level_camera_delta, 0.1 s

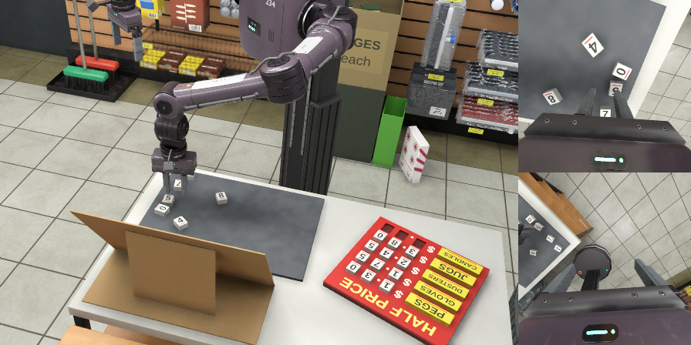R -337 754 1502, 0 100 0, -64 0 77, 110. L -178 1021 1205, 0 100 0, -99 0 10, 34. Base. Camera 1084, 3 62 78, 100 -5 0

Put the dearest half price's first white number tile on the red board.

R501500500500500500500 L480501505500503500500 B500500500
